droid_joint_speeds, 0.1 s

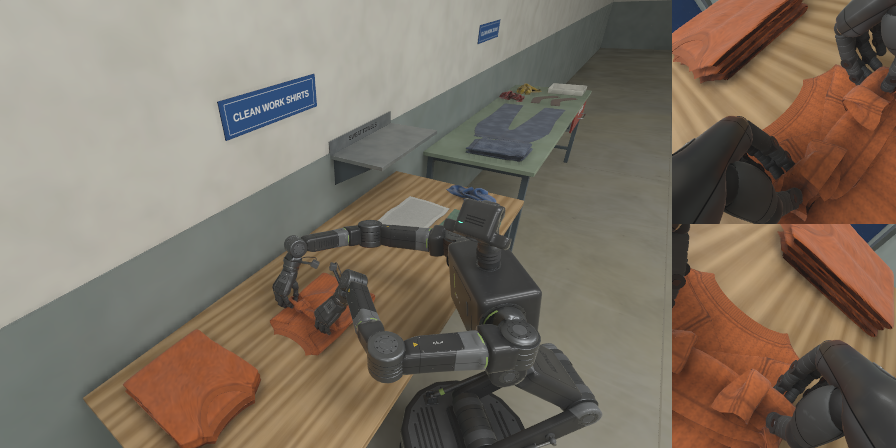R joints 91 32 -72 57 89 -74 -28, 660 -218 56, -11 -13 -98, 63 75 -17, 16, tips 15 30 125, 21 60 127, 3 63 126, -14 58 123, -30 61 112. L joints 98 4 -91 87 57 -86 116, 534 -106 56, -2 -31 -95, -90 -42 15, 15, tips 16 -30 125, 21 -60 127, 4 -61 127, -14 -61 124, -30 -62 112. Torso joints 192. Base. Camera 503 842 1045, -2 -85 -53, -100 6 -5

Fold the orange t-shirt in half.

[-0.07, 0.11, 0.07, 0.15, 0.02, 0.11, 0.00, 0.40, 0.004, -0.025, 0.008, -0.002, -0.011, -0.003, 0.000, 0.000, 0.000, 0.016, -0.018, -0.014, 0.000, 0.000, 0.000, 0.04, -0.11, -0.06, -0.04, -0.07, -0.09, 0.02, 0.40, -0.002, 0.016, -0.001, 0.000, 0.000, 0.000, 0.000, 0.012, -0.005, 0.012, 0.025, -0.001, 0.013, -0.014, -0.004, 0.000, 0.000, 0.000, 0.00]
